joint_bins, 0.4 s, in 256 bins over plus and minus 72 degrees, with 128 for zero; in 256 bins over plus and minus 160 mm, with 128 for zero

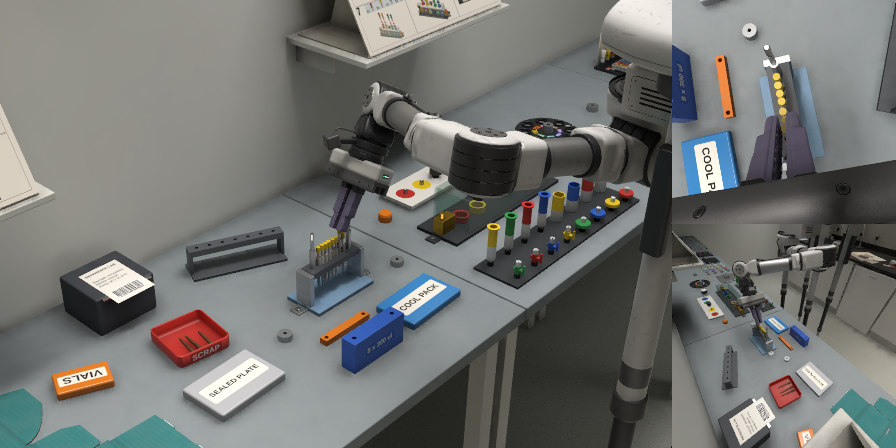R joints -84 103 95 117 -73 -97 -123, 632 303 133, 0 53 -85, 100 0 0, 6. Torso joints 670. Base. Camera -413 1424 1038, 59 -63 -51, -73 -68 0

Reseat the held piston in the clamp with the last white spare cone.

128 127 130 128 130 129 127 1 128 128 128 128
